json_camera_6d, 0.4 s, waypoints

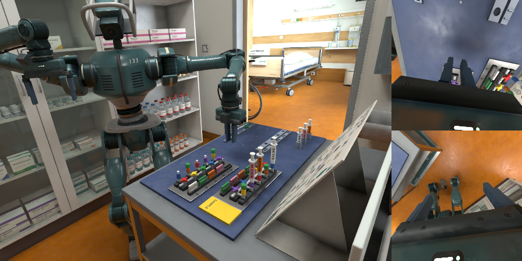R -471 -107 769, 7 93 37, -97 15 -19, 110. L 138 32 903, 8 93 37, 72 21 -67, 17. Base. Camera 465, -7 -93 -37
{"right": {"position": [-0.471, -0.107, 0.769], "rotation": [0.232, 0.346, -0.909, -0.970, 0.150, -0.190], "gripper": 0.110}, "left": {"position": [0.138, 0.032, 0.903], "rotation": [0.693, -0.313, 0.649, 0.717, 0.205, -0.666], "gripper": 0.017}, "base": [0.000, 0.000, 0.000]}

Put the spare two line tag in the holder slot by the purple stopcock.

{"right": {"position": [-0.471, -0.107, 0.769], "rotation": [0.232, 0.346, -0.909, -0.970, 0.150, -0.190], "gripper": 0.110}, "left": {"position": [0.200, -0.024, 1.031], "rotation": [0.687, -0.319, 0.653, 0.724, 0.213, -0.657], "gripper": 0.017}, "base": [0.000, 0.000, 0.000]}
